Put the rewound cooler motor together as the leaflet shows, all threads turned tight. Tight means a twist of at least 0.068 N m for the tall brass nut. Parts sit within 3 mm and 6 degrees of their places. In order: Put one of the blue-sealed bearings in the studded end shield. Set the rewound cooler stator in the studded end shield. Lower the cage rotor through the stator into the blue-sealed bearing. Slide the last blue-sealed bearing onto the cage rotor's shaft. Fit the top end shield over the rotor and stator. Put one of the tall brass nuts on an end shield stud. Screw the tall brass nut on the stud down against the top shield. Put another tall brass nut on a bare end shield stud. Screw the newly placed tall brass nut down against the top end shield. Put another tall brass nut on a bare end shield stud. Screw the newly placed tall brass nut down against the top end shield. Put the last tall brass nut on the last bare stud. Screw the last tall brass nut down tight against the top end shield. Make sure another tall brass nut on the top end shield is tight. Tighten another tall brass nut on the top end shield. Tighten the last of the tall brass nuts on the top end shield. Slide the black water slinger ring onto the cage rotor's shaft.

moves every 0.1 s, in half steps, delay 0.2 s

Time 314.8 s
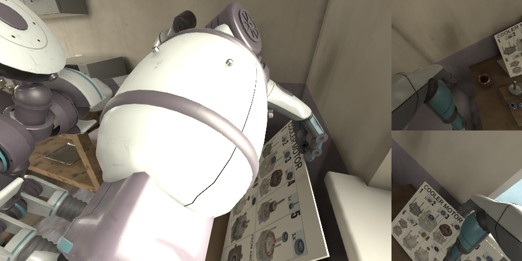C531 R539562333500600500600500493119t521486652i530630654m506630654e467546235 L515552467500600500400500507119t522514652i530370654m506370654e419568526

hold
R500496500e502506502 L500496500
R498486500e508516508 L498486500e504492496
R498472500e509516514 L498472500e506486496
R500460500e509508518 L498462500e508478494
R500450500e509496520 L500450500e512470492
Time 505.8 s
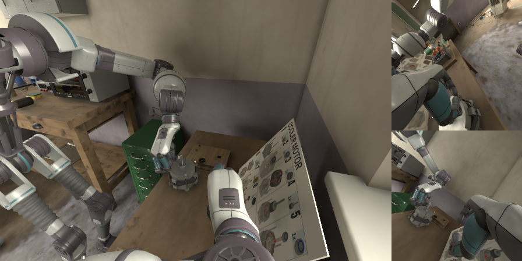C531 R510592325507582556510443582019t524531633i525586635m508554593e399575262 L470613376518598494537499593000t525454633i527429635m509445581e448554512

L504504501502530502500t500501500i500501500
L505504503502498502500i500499500
L503504504502474500500t500502500
L503504504500452500500t500502500i500499500
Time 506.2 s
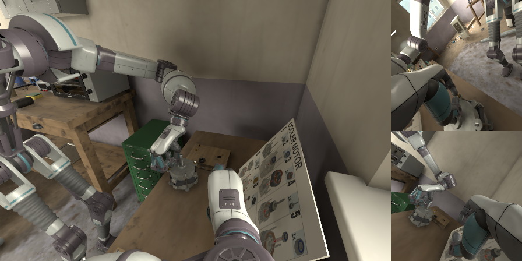C531 R510592325507582556510443582019t524531633i525586635m508554593e399576262 L470613375513598487571500570000t525454633i527429635m509445580e454554505

L503502504500434500500t500503500i500498500
L503502504500424500500i499497500e461516538
L501500504500422498500i499497500
L498500502498420498500
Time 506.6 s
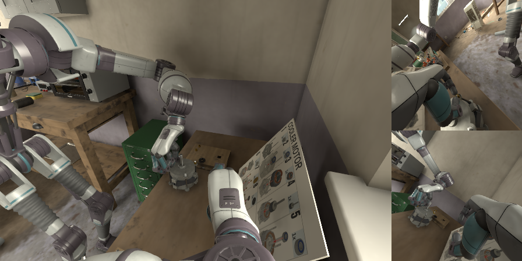C531 R510592325507582556510443582019t524531633i525586635m508554593e399576262 L470613376516598492548499588000t525456633i527427635m509445580e450554510

L498498500498420498500m500501505
L498498500498418498500t500501500i500501500m500501508
L498498500500414498500i500501500m500501509
L498498500500410498500m500500507
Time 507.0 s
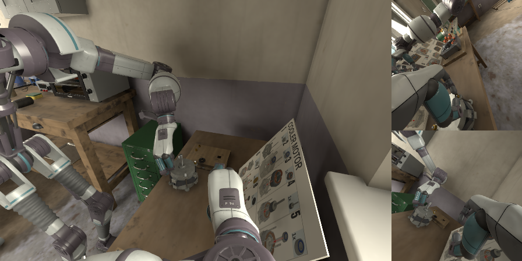C531 R510592325507582556510443582019t524531633i525586635m508554593e399575262 L471613377517599502495499600003t525458633i526424635m509445582e444559514

L498498500500402498500t499497500i500503500m499500505
L498500500502392498500t499496500i500505500
L500498500501404496500i501505500
L500498498501444496500t500497500i500505500e509546438
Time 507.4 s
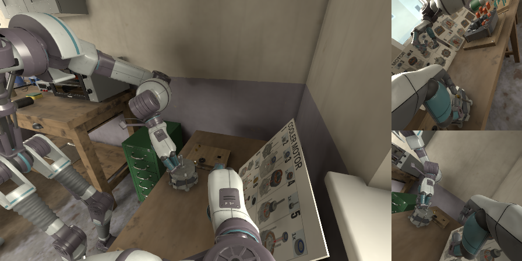C531 R510592325507582556510443582019t524531633i525586635m508554593e399575262 L470613378512599511437499578002t524458633i527425635m509446592e442571507

L500498500t500501500i500501499
L500500500502496498500t501498499i500502498m500500498
Lm501500496
L500500500t501497499i501503499
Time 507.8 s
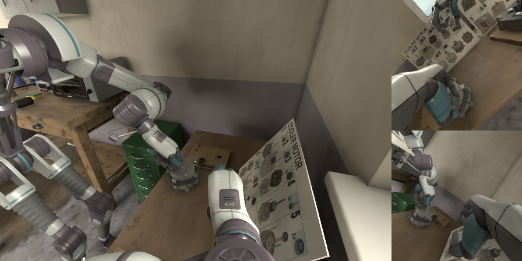C531 R510592325507582556510443582019t524531633i525586635m508554593e399576262 L469613378507599516410499544000t523455633i527430635m508446593e443582495

L500500500502506500500m500500496
L500500500500520500500m500500496
L500502500500546500500t501496498i501504498m500500496
L502502500500580500500t501495498i500505498m500500497
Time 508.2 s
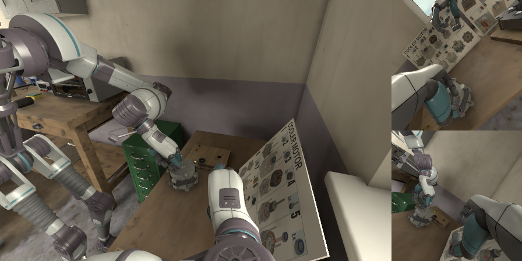C531 R510592325507582556510443582019t524531633i525586635m508554593e399576262 L470613378508598516411500545000t524455633i528430635m509446589e443582495

L502502500500600502500t501494498m500500497e494414586
L502502500498598502500i501506498m500499497
L502502502498590502500t501493497i501507497m500499497
L502504502498584502500m500499497
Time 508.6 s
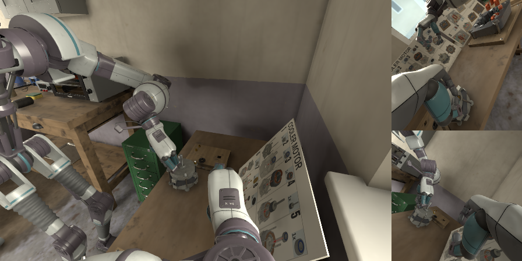C531 R510592325507582556510443582019t524531633i525586635m508554593e399575262 L470613377515598512442499581000t524455633i527430635m509446584e442571507

L502504502498580502500
L504504501498580502500
L504504501498580502500
L504504499500580502500
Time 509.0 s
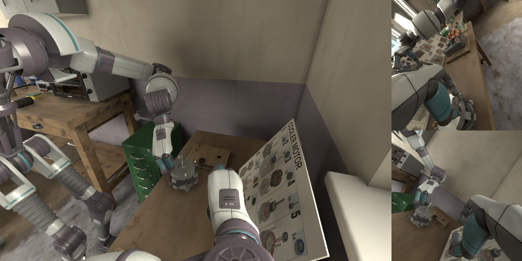C531 R510592325507582556510443582019t524531633i525586635m508554593e399575262 L470613377519598502499499600000t524454633i527430635m509445580e444558514

L504504499500582502500m500500499
L504504499501580504500t500495498i501506498
L504504501500554502500t500498499i500502499
L504504501502520502500t500501500i500499500m500500501
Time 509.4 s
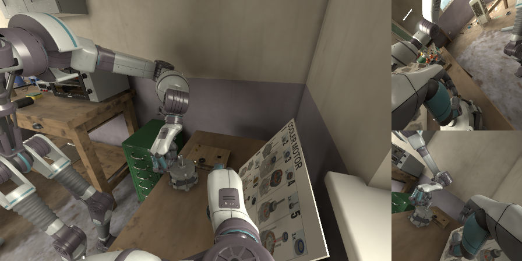C531 R510592325507582556510443582019t524531633i525586635m508554593e399575262 L470613376517598491553499585000t525454633i527430635m509445580e450555509

L503504504502490502500
L503504504502468502500t500502500i500499500
L503504504500446500500t500502500i500499500e479490535
L501504504500430500500t500504500i500497500
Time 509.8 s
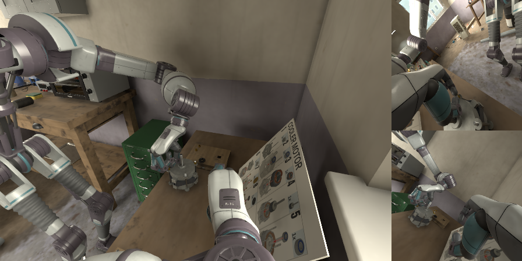C531 R510592325507582556510443582019t524531633i525586635m508554593e399575262 L470613375513598488569500572000t525454633i527429635m509445580e452556505

L501502504500422500500t500503500i499497500
L500500502500422498500
L498498500498422498500
L496500501498422498500m500501504
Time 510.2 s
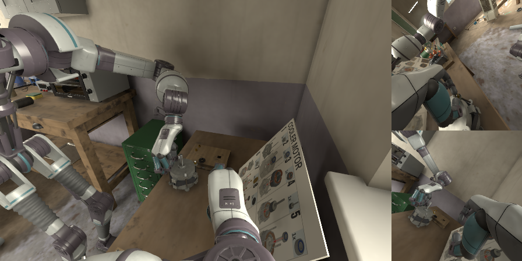C531 R510592325507582556510443582019t524531633i525586635m508554593e399575262 L471614376516599496531499595002t525458633i527425635m509445580e448555512

L498500502500420498500m500500507
L500500500500416498500m500500507
L500498500500410498500m500500509e496564460
L498500500500400498500t500496500i501504500
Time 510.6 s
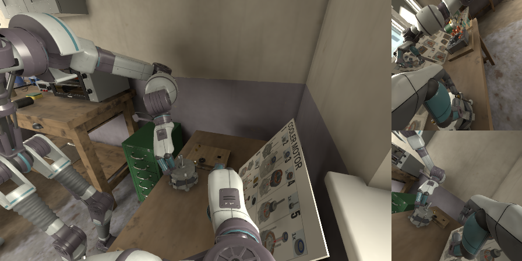C531 R510592325507582556510443582019t524531633i525586635m508554593e399575262 L470614377516599505478499597003t525458633i526425635m509445584e443560514

L498498500502388498500i501505500e510588405
L496500499502408498500t500496500i501505500
L498498498501450496500t499502500i500505500
Lt500500499i500501499
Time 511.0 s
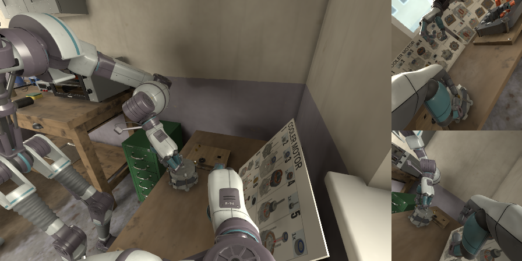C531 R510592325507582556510443582019t524531633i525586635m508554593e399575262 L470614378509599514421498561000t525456633i527428635m509445593e443575502

Lt501498499i500501499m500500497
L500500500502510500500i500501498m500501496
L500500500502526500500t500497500i500503499m500501496
L500500500500554500500m500500496
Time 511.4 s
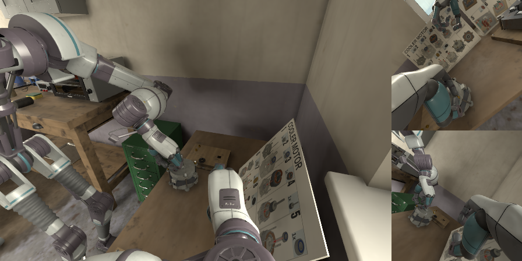C531 R510592325507582556510443582019t524531633i525586635m508554593e399575262 L470613378507598516410500543000t524456632i527430635m509445592e444580495

L502502500500586500500t500497499e494428582
L502502502498600500500
L502502502498596502500t501496498m500500498
L502502502498588502500i501504498m500500497
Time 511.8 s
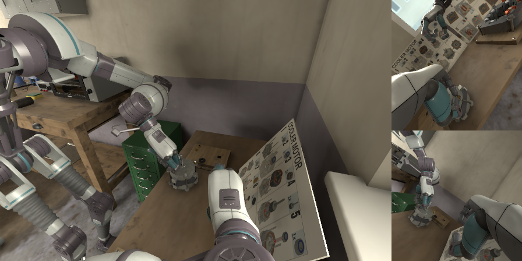C531 R510592325507582556510443582019t524531633i525586635m508554593e399575262 L470613377513598514430499572000t524455633i527430635m509446587e443572504

L502504500498584502500t501496498i501505497m500500497
L502504500498580502500t500495498i501506497m500500497
L504504501499578504500i501507497m500499497
L504504501499576504500t500494497
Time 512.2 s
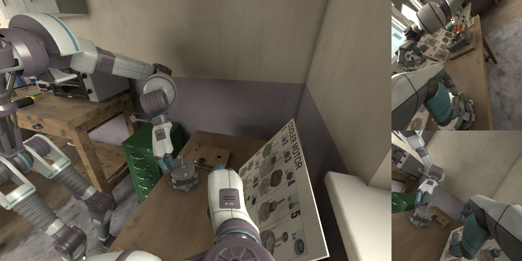C531 R510592325507582556510443582019t524531633i525586635m508554593e399575262 L470613377519598504488499599000t524455632i527429635m509445584e444559514

L504504499500578502500m500499498
L502504500500580502500m500500498
L502504502500576502500t500496499i501506498
L502504502500552502500t500499499i500502499m500500501e525500466
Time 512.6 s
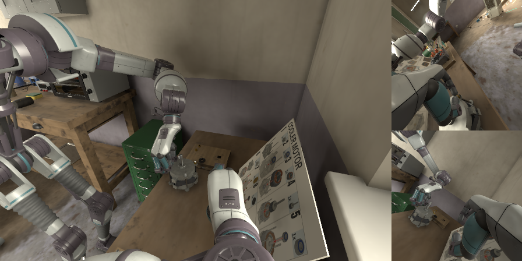C531 R510592325507582556510443582019t524531633i525586635m508554593e399575262 L470613376517598493541499591000t524453632i527429635m509444581e449553511

Lt500501500i500499500
L503504504502490502500
L503502504502468502500t500502500i500499500
L501502504500446500500t500502500i500499500
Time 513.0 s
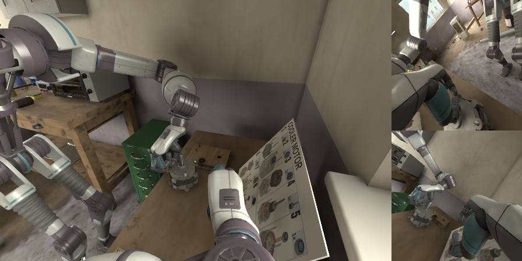C531 R510592325507582556510443582019t524531633i525586635m508554593e399576262 L470613375513598487572500570000t524453632i527429635m509444581e454554505

L501502504500430500500t500503500i500498500
L501500504500422500500e459522538
L500498502498420498500i499498500
L498500502498420498500
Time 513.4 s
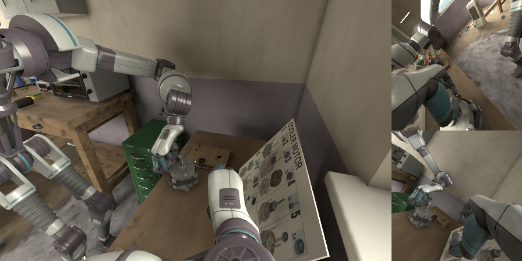C531 R510592325507582556510443582019t524531633i525586635m508554593e399576262 L470614376516599493545499590000t524456632i527427635m509444581e450553510

L500498502498420498500t500501501m500501505
L498500500500418498500m500501508
L498500500500412498500t500501501m500501509
L498500500500408498500
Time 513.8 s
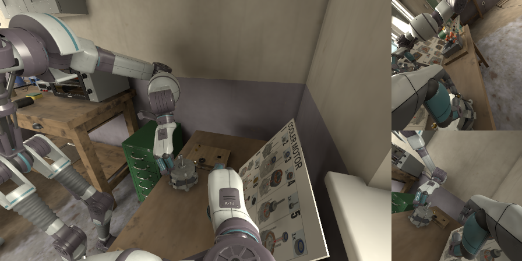C531 R510592325507582556510443582019t524531633i525586635m508554593e399575262 L471614377517599501498499600002t524457632i527425635m509444581e444559514

L500498500500398498500t500501500m500500504
L498498500502390498500e510590402
L498498498501414496500
L498496498501456496500
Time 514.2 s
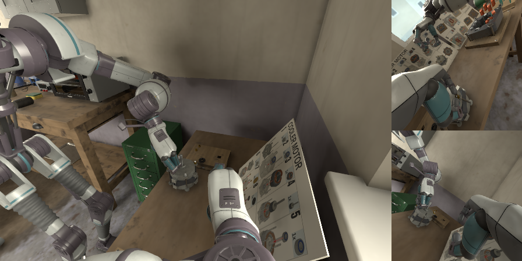C531 R510592325507582556510443582019t524531633i525586635m508554593e399575262 L470614378511599512433499574003t524458633i527424635m509446591e442573506

L500498500
hold
hold
hold
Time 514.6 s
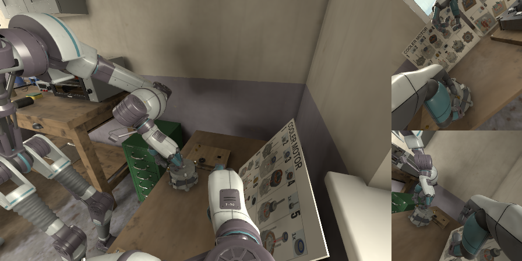C531 R510592325507582556510443582019t524531633i525586635m508554593e399575262 L469613378507599515410499543003t524459633i527424635m509446593e443582495

Lt500498500i500502500
L500498502502498500500t500495500i500504500
Li500504500
L500500500500500498500t500496500i500504500
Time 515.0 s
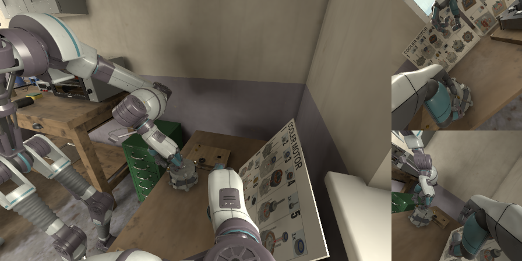C531 R510592325507582556510443582019t524531633i525586635m508554593e399576262 L469613378507598516410500543003t524459633i527424635m509446593e443582495

L500500500t500497500i500504500
L500500500500502500500t500502500i500504500
L500502500500514502500t500500499i500501499
L500502500500534500500t501498498i501502498m500500498
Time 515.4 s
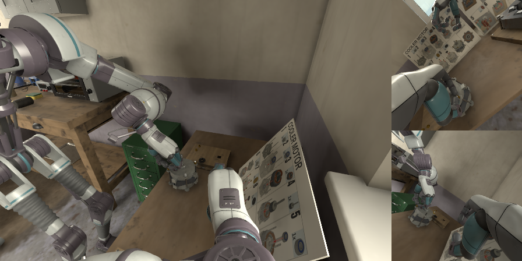C531 R510592325507582556510443582019t524531633i525586635m508554593e399576262 L469613378508598516410500543000t524454633i527429635m509446593e443582495

L500502502500568500500m500500496e494440572
L502502502500596502500t501497499i501503499
L502502502498602502500m500500496
L502502500496594503500t500497499
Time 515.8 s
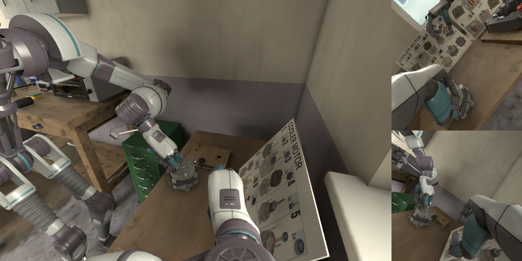C531 R510592325507582556510443582019t524531633i525586635m508554593e399576262 L470613378512598515423500564000t524455633i528430634m509446591e443577502

L502502502496586503500i500504499m500500497
L502502502498582502500t500496499m500500497
L502504502498578502500i500505498
L502504502498576502500m500500498
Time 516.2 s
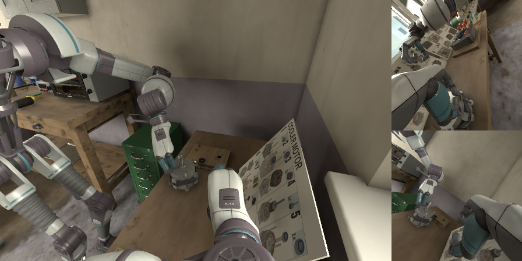C531 R510592325507582556510443582019t524531633i525586635m508554593e399576262 L470613377518598505479499598000t524454633i528430635m509446586e443562513

L502504502500578502500
L502504502500582502500t501496498i501506498m500500498
L502506500500584502500i501507497m500499498
L504504499500568502500t501498499i501503499m500500499e532500457
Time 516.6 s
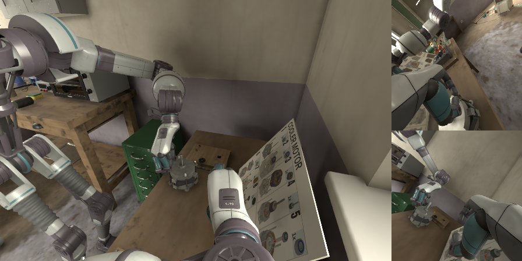C531 R510592325507582556510443582019t524531633i525586635m508554593e399576262 L470613376518598494533499594000t524453633i527429635m509446584e447555513

L504504501502538502500t499500500i500500501m500500501
L504504501502504502500t500501500i500499500
L503506504502478502500
L501504504500456500500t500502500i500499500
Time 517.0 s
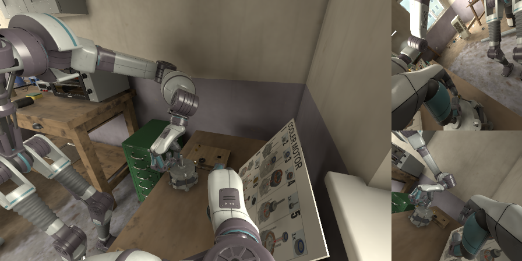C531 R510592325507582556510443582019t524531633i525586635m508554593e399575262 L470613375513598487571500570000t524453633i527429635m509445582e453555505

L501502504500436500500t500502500i500498500
L501502504500424500500t500504500i499496500e461514540
L500502502498420500500t500503500
L498500502498420498500e463532524
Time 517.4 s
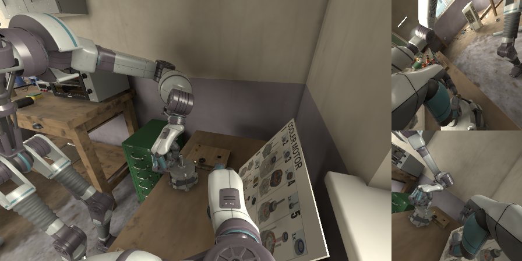C531 R510592325507582556510443582019t524531633i525586635m508554593e399575262 L470613376516598492550499587000t524455633i527427635m509445583e450555510

L498498502500420498500i500500501m500501504
L498500500500418498500i500501500m500500507
L498500500500414498500m500500507
L498500500500408498500m499500505
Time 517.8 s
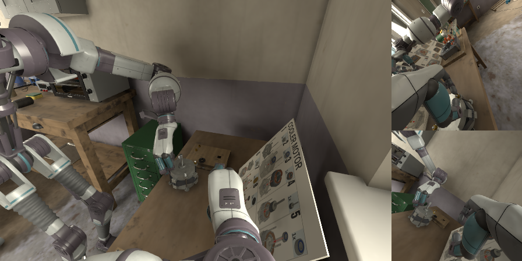C531 R510592325507582556510443582019t524531633i525586635m508554593e399576262 L471613377517599502496499600003t524458633i526424635m509446584e443560514

L498498500499400496500t501497500i501503500m499500503e497578438
L498498498499388496500t501495500i501505500
L498498498501402496500
L496498499502442498500t500497500i500505500e509548434
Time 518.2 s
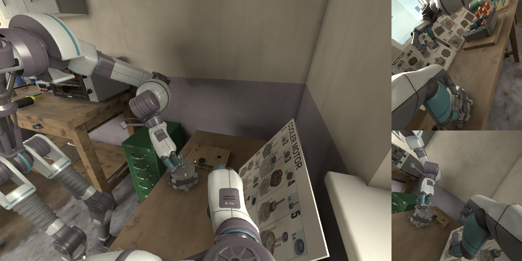C531 R510592325507582556510443582019t524531633i525586635m508554593e399575262 L470614378513599511438499578002t524458633i527425635m508446592e440573508

Lt500501500i499500500
Lt501499498i500502498m500500499
L500502500502508500500t501498498i501502498m500500497
L500502500502522500500t501497499i501504499m501500496
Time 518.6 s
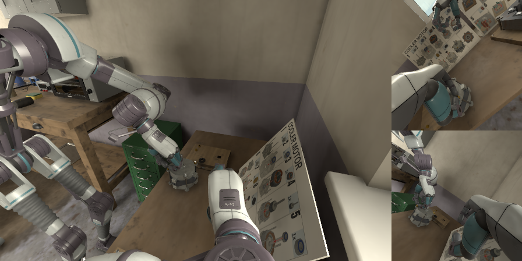C531 R510592325507582556510443582019t524531633i525586635m508554593e399576262 L469613378507599516410500543000t524455634i527430636m508446592e441584495

L500502500500546500500m501500496
L502502500500578500500t500496499i500504499m500500496
L502504502500600500500t500495498i500505498m500500496e495414588
L502502502498600502500t501494498m500500496
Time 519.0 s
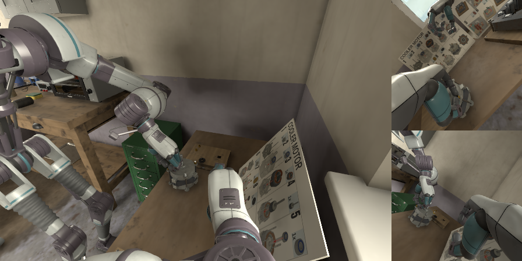C531 R510592325507582556510443582019t524531633i525586635m508554593e399576262 L470613378510598515418500557000t524455633i528430635m509446588e441580499

L502502502496590503500t501494497i501506497m500500496
L502504500496584503500
L502504502498582502500t500493497i501507497m500499497
L502504502500580502500
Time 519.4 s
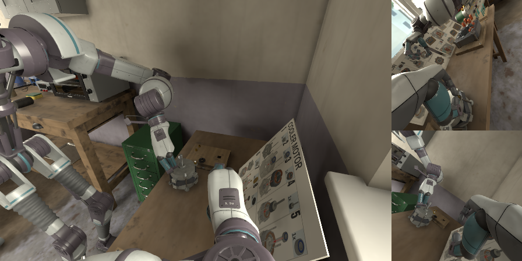C531 R510592325507582556510443582019t524531633i525586635m508554593e399575262 L470613377518598506471499596000t525454633i527430635m509446583e442565513

L502504500500578502500i501508496m500499498
L502504500500580502500
L502506502500584502500
L502504502500580502500t500496498i501506497m500500499
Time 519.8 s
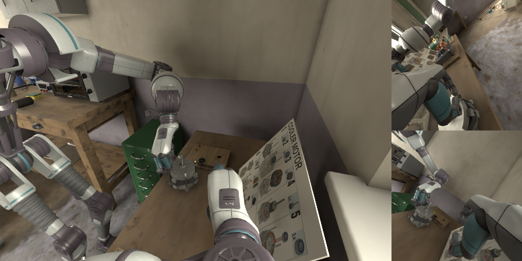C531 R510592325507582556510443582019t524531633i525586635m508554593e399575262 L470613376519598496527499596000t525453633i527429636m509444580e446557513

L502504502500552502500t500499499i500502499m500500499
Lt500501500i500501500m500500501
L503504504502490502500t500501500i500499500m500500501
L503504504500468502500t500502500i500499500
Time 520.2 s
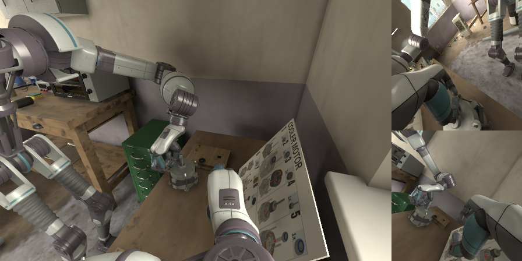C531 R510592325507582556510443582019t524531633i525586635m508554593e399575262 L470613376514598487568500573000t524453633i527429635m509444579e452557505

L503504504500446500500t500502500i500499500
L501502504500432500500t500504500i499497500e472490543
L500502502500424500500i499497500
L500500502498422498500i499497500
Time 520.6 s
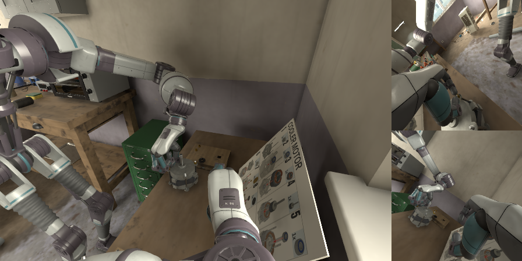C531 R510592325507582556510443582019t524531633i525586635m508554593e399575262 L470613376514598489560500580000t524454633i527428635m509444580e450557509

L498500502498422498500m500500501
L498498502498422498500i500500501m500501506
L496498501500420498500i500501500m500500507
L498498498500414498500t500501501m500500507
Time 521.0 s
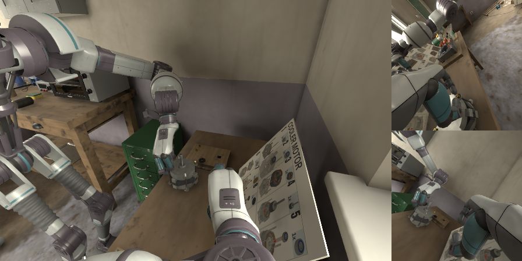C531 R510592325507582556510443582019t524531633i525586635m508554593e399575262 L471614377518598500505499600003t524458633i526424635m509444580e444557514

L498498498500410498500t500500501i500501500m500501508e496564458
L498500500500400498500t500496500i500504500
L498498500502390498500t500495500i501505500
L498498498501410496500i501505500e509576410
